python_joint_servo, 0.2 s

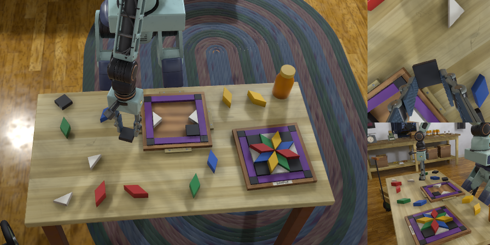R joints -6 36 -16 114 18 32 -1, 474 -54 79, 1 0 -100, -36 -93 0, 44. Torso joints 303. Base. Camera 1348 -12 1334, -57 9 -81, 10 99 4
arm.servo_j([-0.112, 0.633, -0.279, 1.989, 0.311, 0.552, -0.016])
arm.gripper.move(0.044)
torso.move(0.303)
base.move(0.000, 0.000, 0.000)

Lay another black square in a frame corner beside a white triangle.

arm.servo_j([-0.200, 0.599, -0.263, 2.031, 0.276, 0.545, 0.004])
arm.gripper.move(0.037)
